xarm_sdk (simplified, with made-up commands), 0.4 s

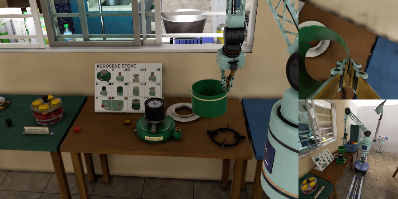R 245 -567 201, 1 -26 -97, -96 -26 6, 4. Base. Camera 439 1021 1041, 13 -86 -50, -99 -12 -5
arm.set_servo_cartesian([245.3, -567.4, 200.9, 176.7, -14.7, -74.1])
arm.set_gripper_position(18)
base.move(0.0, 0.0, 0.0)

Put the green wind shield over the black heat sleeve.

arm.set_servo_cartesian([291.3, -563.0, 233.8, 175.9, -14.7, -57.2])
arm.set_gripper_position(0)
base.move(0.1, 0.0, 0.0)
